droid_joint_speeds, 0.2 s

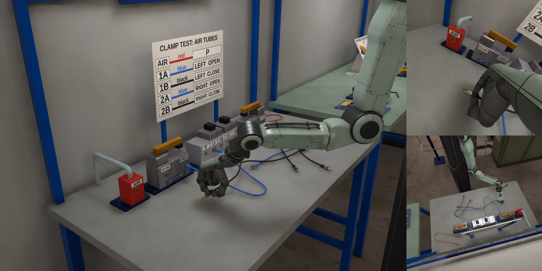R joints -11 2 92 -24 -67 59, 587 38 34, 7 14 -99, 75 -66 -5, 0, tips 22 41 128, 25 68 130, 8 52 78, -13 50 69. Torso joints 829. Base. Camera 509 1103 689, 9 -92 -38, -100 -8 -2

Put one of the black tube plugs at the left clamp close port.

[-0.17, 0.33, -0.20, -0.14, -0.61, 0.73, 1.00, -0.001, 0.016, -0.010, 0.000, -0.017, -0.010, 0.000, 0.005, -0.003, 0.000, 0.000, 0.000, 0.000, 0.000, 0.000, 0.00]
